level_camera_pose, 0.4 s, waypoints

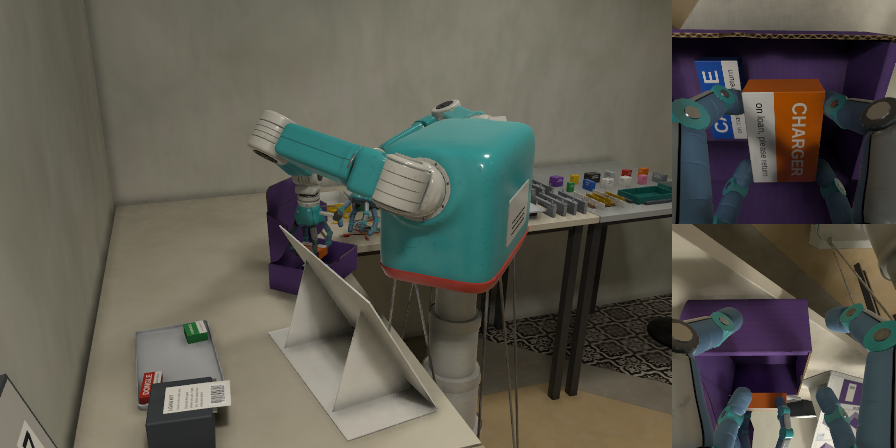R 53 611 1663, -26 85 -46, 32 -38 -87, 80, tips 0 -47 123, 46 0 123, 0 46 123, -47 0 123. L -77 610 1506, 1 100 1, 29 1 -96, 65, tips 0 39 123, 40 0 123, 0 -39 123, -40 0 123. Base. Camera 1538, 0 34 94, 100 1 0
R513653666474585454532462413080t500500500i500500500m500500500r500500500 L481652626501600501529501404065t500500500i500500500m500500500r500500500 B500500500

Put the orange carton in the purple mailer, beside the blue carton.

R513653666474585454532462413079m500500499 L481659626501600501529501404050t500487497i481502495m500519495r519502495
